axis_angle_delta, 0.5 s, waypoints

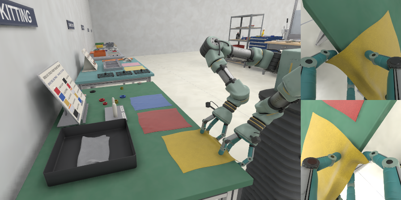R 496 -86 -3, 63 0 -78, -78 0 -63, 54, tips 0 -33 147, 31 18 147, -31 18 147. L 497 79 -7, 63 0 -77, 77 0 63, 66, tips 0 42 146, 36 -21 147, -35 -20 146. Base. Camera 915 589 481, -20 -91 -37, -97 23 -5

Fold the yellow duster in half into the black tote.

right position: -0.6 0.0 0.7; gripper: 3.4; thumb: 0.0 1.0 0.0; index: -0.9 -0.6 0.0; middle: 0.9 -0.6 0.0
left position: -0.7 0.0 0.7; gripper: 5.1; thumb: 0.0 -0.8 0.0; index: -0.8 0.5 0.0; middle: 0.7 0.4 0.0
